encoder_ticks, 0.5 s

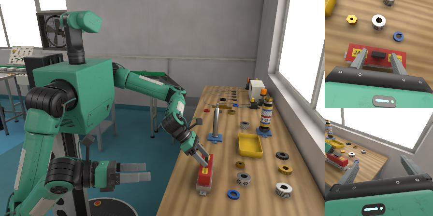R joints -5 27 40 130 -101 60 -50, 500 -436 1087, 92 38 -7, 38 -84 39, 110. L joints 71 10 -87 95 29 -86 -96, 646 -74 916, 68 -2 -73, -3 -100 0, 62. Torso joints 632. Base. Camera 680 -935 1467, -23 91 -35, 97 24 -1
1988,2354,2507,3524,897,2735,1475,110,2861,2159,1060,3130,2376,1066,957,62,632,0,0,2048

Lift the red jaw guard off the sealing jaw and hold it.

1988,2354,2507,3524,898,2735,1474,110,2858,2157,1057,3119,2373,1074,956,22,632,0,0,2048
